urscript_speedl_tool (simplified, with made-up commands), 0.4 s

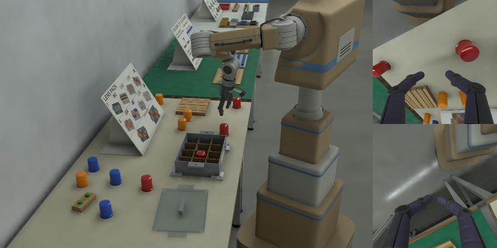R 508 837 2110, -1 100 -1, -75 -1 -66, 8, tips 0 -13 146, 0 12 146. L 144 842 1753, -9 97 23, -51 15 -84, 43, tips 0 30 146, 0 -30 147. Base. Camera 933, -2 46 89, 100 4 0

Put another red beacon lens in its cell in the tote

right: speedl(in_tool([0.000, -0.001, 0.000, 0.00, 0.00, 0.00]), a=5)
right: rq_move(238)
right: set_thumb([0.000, 0.000, 0.000])
right: set_index([0.000, 0.000, 0.000])
left: speedl(in_tool([-0.041, -0.236, 0.062, 0.09, -0.16, 0.78]), a=5)
left: rq_move(167)
left: set_thumb([0.000, 0.000, 0.000])
left: set_index([0.000, 0.000, 0.000])
set_base([0.000, 0.000, 0.000])
